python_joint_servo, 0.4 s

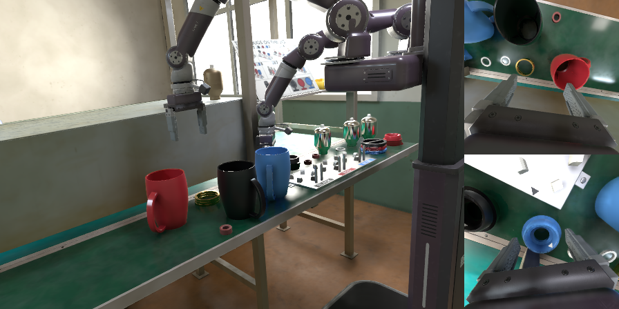R joints -38 88 9 49 0 34 2, 447 113 812, -1 0 -100, -58 82 0, 91. L joints 42 45 20 78 0 36 -42, 402 500 1016, 0 0 -100, 0 100 0, 94. Torso joints 869. Base. Camera -446 1026 1197, 75 -61 -25, -65 -76 -9
right.servo_j([-0.660, 1.538, 0.158, 0.859, 0.006, 0.595, 0.040])
right.gripper.move(0.091)
left.servo_j([0.736, 0.788, 0.351, 1.369, -0.001, 0.633, -0.735])
left.gripper.move(0.094)
torso.move(0.869)
base.move(0.000, 0.000, 0.000)

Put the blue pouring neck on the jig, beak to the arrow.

right.servo_j([-0.660, 1.606, 0.138, 0.799, 0.006, 0.603, 0.040])
